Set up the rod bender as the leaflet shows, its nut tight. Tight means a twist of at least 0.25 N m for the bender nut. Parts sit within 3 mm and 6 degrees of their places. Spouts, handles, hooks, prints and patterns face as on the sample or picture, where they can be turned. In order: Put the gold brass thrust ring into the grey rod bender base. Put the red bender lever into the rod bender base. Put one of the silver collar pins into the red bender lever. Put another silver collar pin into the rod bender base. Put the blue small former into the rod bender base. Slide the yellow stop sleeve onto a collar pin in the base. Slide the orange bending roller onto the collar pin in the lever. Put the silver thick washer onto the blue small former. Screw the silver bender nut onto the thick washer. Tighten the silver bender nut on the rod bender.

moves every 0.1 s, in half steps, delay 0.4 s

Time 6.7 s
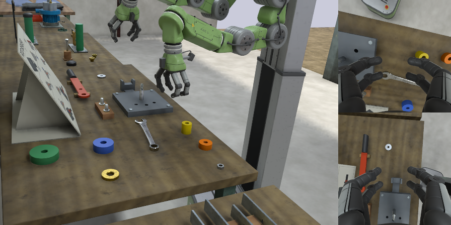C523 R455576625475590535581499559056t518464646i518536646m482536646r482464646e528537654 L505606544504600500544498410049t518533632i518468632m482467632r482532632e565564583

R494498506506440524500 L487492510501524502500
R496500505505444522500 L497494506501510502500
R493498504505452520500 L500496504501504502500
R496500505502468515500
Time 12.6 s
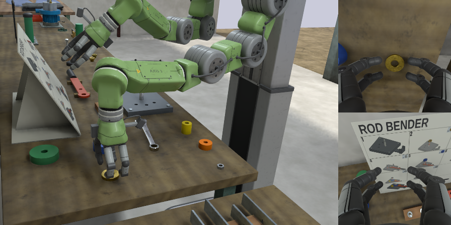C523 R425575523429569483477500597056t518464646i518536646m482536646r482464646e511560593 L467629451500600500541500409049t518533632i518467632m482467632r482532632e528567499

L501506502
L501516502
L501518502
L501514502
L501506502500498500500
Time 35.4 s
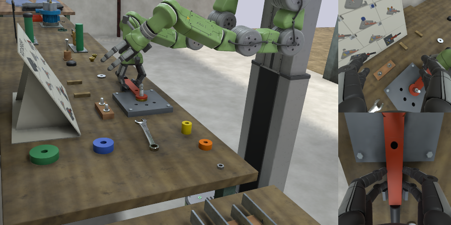C523 R466623608502600496409500459030t518478646i518524646m482524646r482477646e530578649 L456585562432570523532500595110t519562647i518437647m482437647r482564647e569562570

R493450499496462497500t500492500i500506500r500493500 L483528498499494503500t500494500i500511500m500512500r500489500
R487454498495446496500t500495500 L483528498501492502500t500493500i500512500m500512500r500489500
R486464496494436494500 L481528499500492500500t500492500i500512500m500512500r500489500
R485472497494434494500 L480526497500494500500t500492500i500512500m500512500r500488500
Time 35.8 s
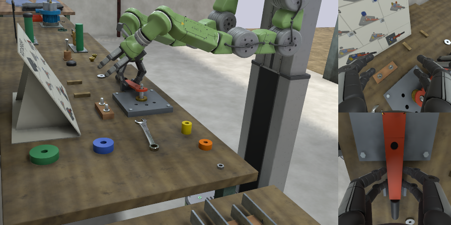C523 R466617608502600495411500454036t518475646i518526646m482526646r482475646e529574649 L451592561432570520528500596090t519556647i518449647m482450647r482552647e567564570

R485476497493432492500 L483528498500494500500t500491500i500512500m500512500r500488500
R485476494495432491500 L484530500500494500500t500491500i500512500m500512500r500488500
R486478496498432492500e464438481 L486530499500494500500t500491500i500505500m500505500r500494500e491506500
R486480496498432492500 L490530499t500488500i500505500m500505500r500494500e488512500
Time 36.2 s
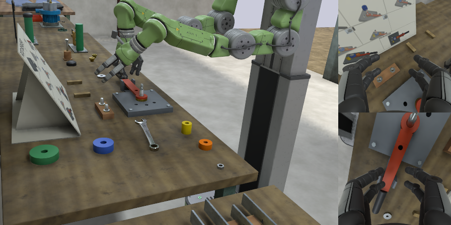C523 R463609607509599494440500420046t518469646i518531646m482530646r482469646e523565647 L446598560431570516523500597068t519547647i518463647m482463647r482539647e564565570

R487480493498432492500e479464487 L493532499498496501500t500488500i500503500r500496500e490512499
R487482493500432491500 L496536500t500498499i500505499m500505499r500495499
R485480494501432490500 L497532499t500495498i500511497m500510497r500489497
R485478494502432492500e468456467 L500528500501500502500t500499500i500501500m500501500r500499500e495502498
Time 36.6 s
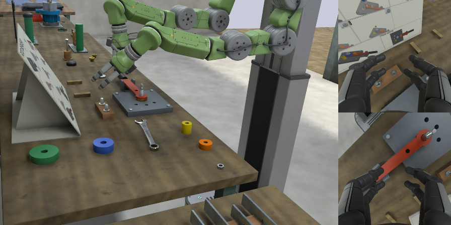C523 R459605606518598498488500401046t518469646i518531646m482530646r482469646e516552644 L443605560430570514519500598048t519535647i518472647m482473647r482529647e562567570

R488480495503432494500e473470467 L503524501t500493499i500505499m500505499r500495499e497504499
R490478494505432493500 L503512501t500500501i500495501m500495501r500504501e497508499
R490478494507432492500 L503502501t500498501i500496501m500496501
R490478494508432493500 Lt500500501r500504501
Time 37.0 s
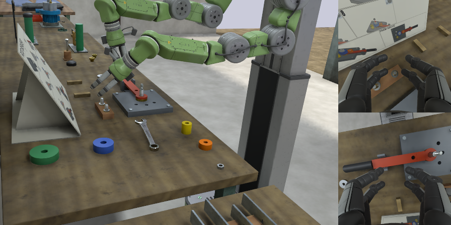C523 R456601605523597510539500408046t518469646i518531646m482530646r482469646e509543638 L441613560430570513518500598032t519528646i518480645m482480645r482521645e561568570

R490478494509432495500
R490478494510434497500
R490478494510434497500
R491478496510432497500
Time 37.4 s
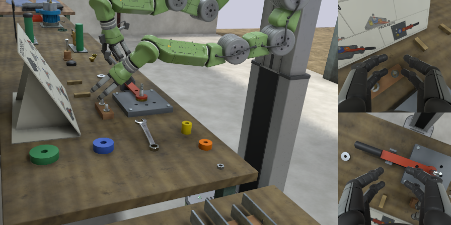C523 R453597604520594526579500439046t518469646i518531646m482530646r482469646e505533630 L441615560430570513518500598035t519526647i518476647m482476646r482524646e561570570

R491478496511432499500
R491478496514432501500
R491478496514434504500
R490478494514434504500
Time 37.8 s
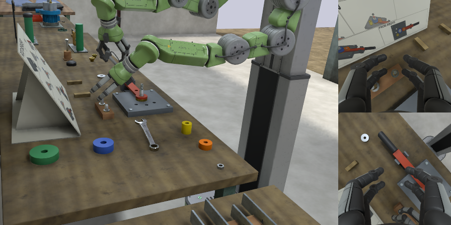C523 R449592603506592540599500486046t518469646i518531646m482530646r482469646e507531625 L441615560430570513518500598035t519526647i518475647m482475647r482525647e561570570

R491478496515434506500
R489478497514434508500
R489478497512434509500
R489476497511434512500
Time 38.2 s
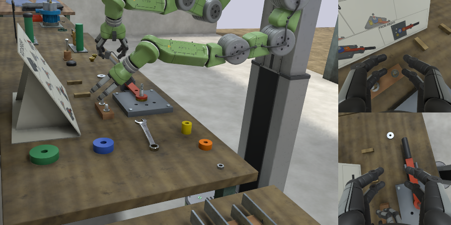C523 R446587601482587546593500536046t518469646i518531646m482530646r482469646e515534624 L441615560430570513518500598035t519526647i518475647m482475647r482525647e561570570

R487478498511434512500
R487478498510436513500
R487478498507436517500
R487480498504440516500
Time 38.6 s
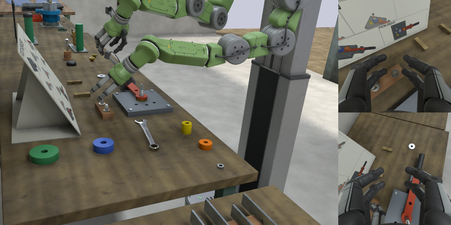C523 R442582600454581537564500577046t518469646i518531646m482530646r482469646e526542630 L441615560430570513518500598035t519526647i518475647m482475647r482525647e561570570

R488482500503448514500
R491488500501464511500
R496494500499478507500
R497496499499490503500
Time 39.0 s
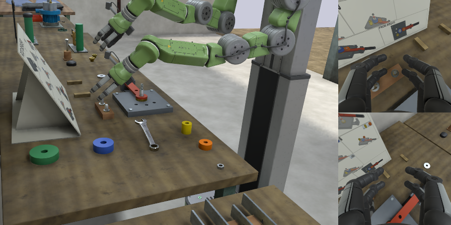C523 R438577598433573514520500598046t518469646i518531646m482530646r482469646e535550641 L441615560430570513518500598035t519526647i518475647m482475647r482525647e561570570

Re487556489
R503498501500500500500
Re487558489
hold
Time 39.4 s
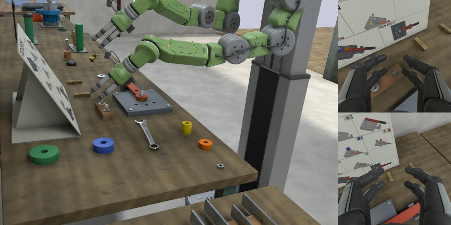C523 R436575597428569501501500600046t518469646i518531646m482530646r482469646e538553646 L441615560430570513518500598035t519526647i518475647m482475647r482525647e561570570

Re486558487
R504500503 L502498503
Re487558489 L502498503
hold
Re486558487
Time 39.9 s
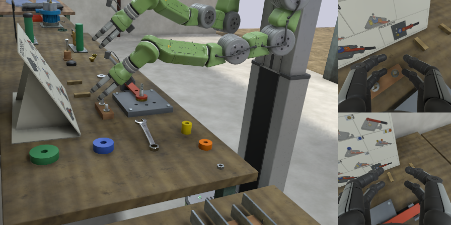C523 R436575597428569501501500600046t518469646i518531646m482530646r482469646e538553646 L441615560430570513518500598035t519526647i518475647m482475647r482525647e561570570

Re486558487
Re486558487
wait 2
L503506501t500494500i500505500m500505500r500495500
L503516498
L503518498t500494500i500505500m500505500r500495500
L502512499t500494500i500505500m500505500r500495500
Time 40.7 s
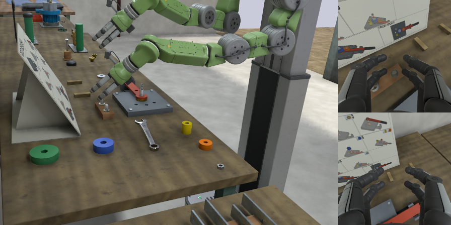C523 R436575597428569501501500600046t518469646i518531646m482530646r482469646e538553646 L441615560430570513518500598035t519526647i518475647m482475647r482525647e561570570

L503506501t500494500i500505500m500505500r500495500
L503502501t500494500i500505500m500505500r500495500
Lt500494500i500506500m500505500r500495500
Lt500494500i500505500m500505500r500495500
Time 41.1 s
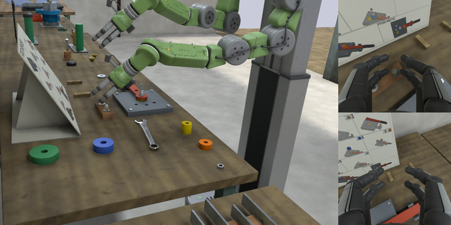C523 R436576597428569501501500600046t518469646i518531646m482530646r482469646e538553646 L442618560430570513518500598023t519519647i518480647m482480647r482520647e561571570

Lt500494500i500506500m500505500r500495500
Lt500494500i500506500m500505500r500499500
Lt500495500i500506500m500503500
Li500506499m500500499
